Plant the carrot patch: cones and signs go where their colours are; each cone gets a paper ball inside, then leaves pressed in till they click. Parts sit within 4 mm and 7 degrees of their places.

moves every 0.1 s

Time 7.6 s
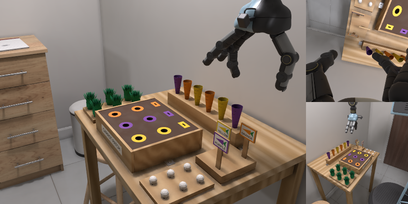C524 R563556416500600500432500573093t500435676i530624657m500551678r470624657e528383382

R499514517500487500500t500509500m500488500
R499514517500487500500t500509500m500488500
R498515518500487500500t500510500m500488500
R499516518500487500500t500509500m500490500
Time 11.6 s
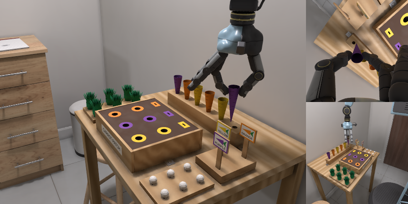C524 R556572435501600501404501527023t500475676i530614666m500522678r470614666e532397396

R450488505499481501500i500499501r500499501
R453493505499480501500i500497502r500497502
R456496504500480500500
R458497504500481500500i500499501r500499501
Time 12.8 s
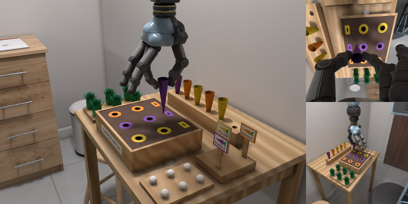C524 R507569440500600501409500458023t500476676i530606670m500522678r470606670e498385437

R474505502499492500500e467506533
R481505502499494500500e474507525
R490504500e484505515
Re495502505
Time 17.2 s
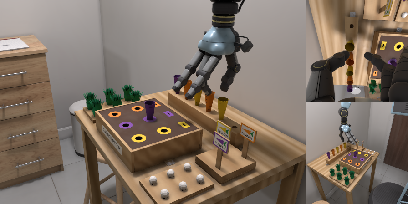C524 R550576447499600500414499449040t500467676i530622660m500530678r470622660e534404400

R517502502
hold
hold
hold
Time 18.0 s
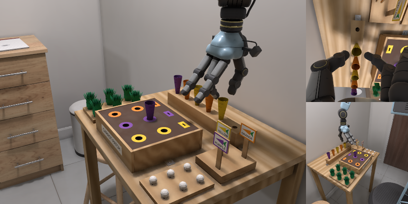C524 R554581447500600500414500450040t500467676i530622660m500530678r470622660e536409399

R500519500t500502500i500503497m500498500r500503497
R500513500t500502499m500496499
R500509500t500504499i500499500m500494498r500499500
R500505500t500503500i500504497m500498500r500504497
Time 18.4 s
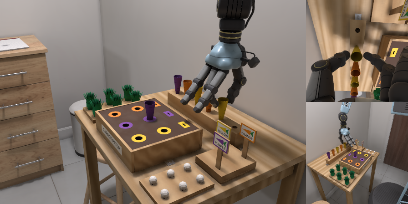C524 R554587448500600500414500450035t500469675i530620661m500527677r470620661e537414401

R499503500t500504501m500496501
Rt500504500
Rt500504500m500496500
Rt500505500m500495500
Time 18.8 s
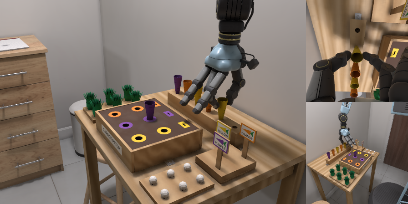C524 R554588448500600500414500449028t500473676i530623659m500524678r470623659e537415402

Rt500502500m500498500
Rt500502499i500501499m500495498r500501499
Rt500503498i500497502m500493497r500497502
Rt500504499i500495504m500492498r500495504
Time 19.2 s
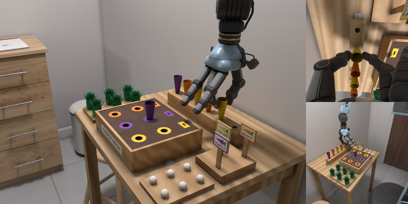C524 R554588448500600500414500449025t500474676i530619662m500522678r470619662e537415402

R500494500t500505499i500495504r500495504
R500484500i500498502r500498502
R498470499
R494459496
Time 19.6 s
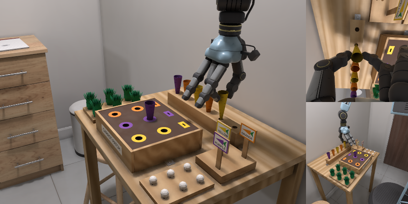C524 R554580447500600500414500450024t500475676i530614666m500522678r470614666e536410400

R483458491t500504499i500499500r500499500
R467468483
R454481477i500498501r500498501
R449490474i500495503r500495503
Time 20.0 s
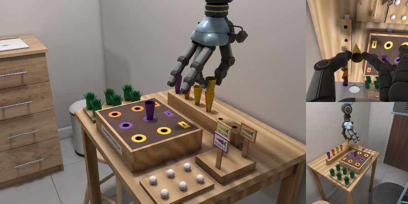C524 R540568440500600501414501450024t500475676i530613666m500522678r470613666e529393400

R453495476i500494504r500493504
R459499479
R465501482i500496503
R467503483
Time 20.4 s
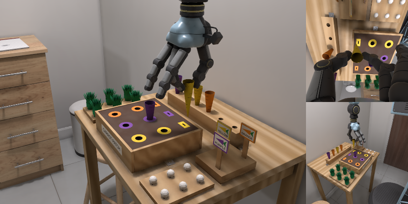C524 R524568432500600501414501450024t500475676i530607670m500522678r470606670e517385414

R469504484
R471504485i500500499r500499501e466502545
R473504486e470505539
R477505487499500500500
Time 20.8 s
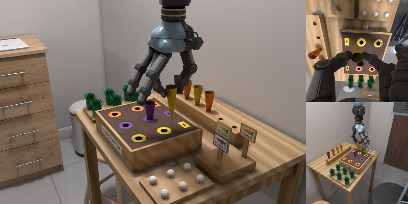C524 R512569426500600501414500450024t500475676i530606670m500522678r470606671e504385432

R483506490i500499500
R491504495
hold
R500500500
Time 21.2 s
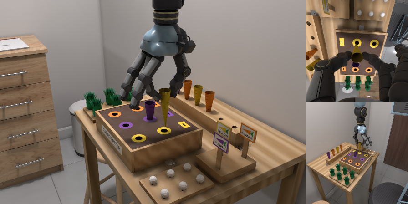C524 R509571424500600500414500450024t500475676i530605671m500522678r470605671e499388438

hold
hold
R499508500
R498519498
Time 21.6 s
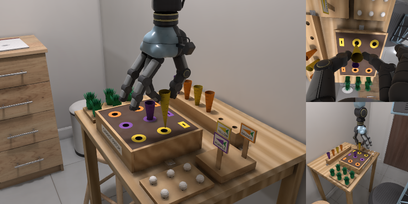C524 R508573424500600500414500450024t500475676i530605671m500522678r470605671e499389439

R498531498
R499536499
R500532499
R500521499m500494498
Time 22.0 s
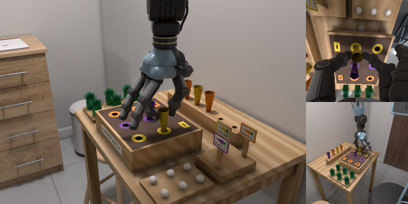C524 R508586424499600500414499450024t500475676i530605671m500522678r470605671e498403448

R500511500t500502499m500497499
R500505500t500499500m500501500
hold
Rt500499500m500501500
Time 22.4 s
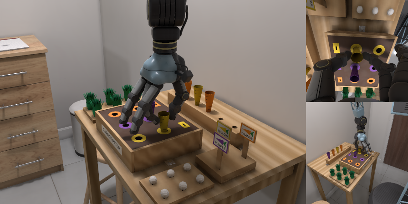C524 R508588424500600500414500450027t500473676i530605671m500524679r470605671e498407450

Rt500499500m500501500
Rt500498500m500502500
Rt500495500m500504500
Rt500495500
Rt500499500i500505497m500501500r500505497
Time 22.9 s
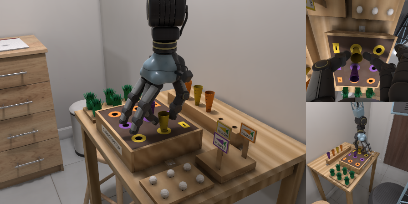C524 R508588424500600500414500450034t500470676i530605671m500527679r470605671e498407450

R500495500t500498500i500511493m500503500r500512492
R500489500t500498500i500512492m500504500r500515490
R503481503i500511493r500513490
R508477508i500508494m500502499r500508493
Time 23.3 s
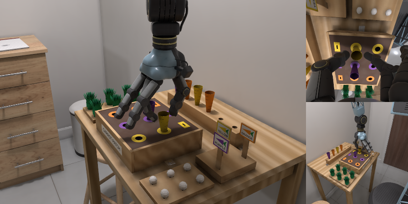C524 R508584424500600500414500450039t500468676i530616663m500530679r470619662e498403448

R516480516i500507495r500505496
R523487522i500505496
R528492527i500504497r500502498
R529495527
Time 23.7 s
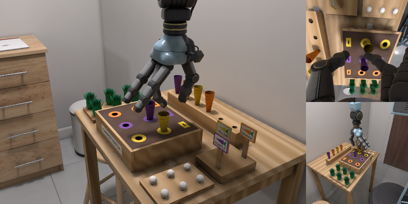C524 R516578432500600499414500450040t500467676i530624658m500530678r470624657e507394435

R530496527
R530498528e531506463
R534499533e527511469
R537500538e527517471
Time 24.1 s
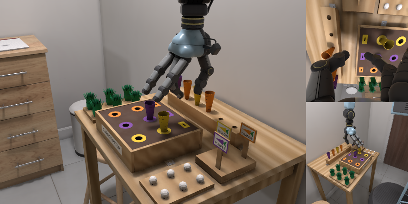C524 R529577444500600499414500449040t500467676i530625657m500531678r470624657e520396419

R540500539
R539501536
R530501529
R520501521
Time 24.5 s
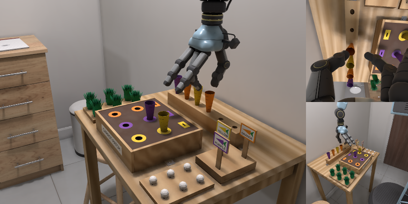C524 R544577458499600499414499450040t500467676i530625657m500531678r470624657e530404410

R509501510
hold
hold
hold
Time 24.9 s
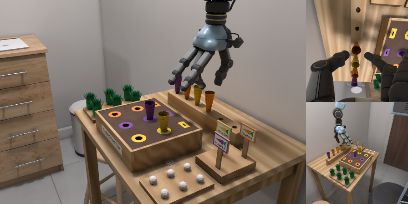C524 R546577461500600500414500450040t500467676i530625657m500531678r470624657e530406410

R500500500
R500506500
R500516500
R500522500t500501500m500499500
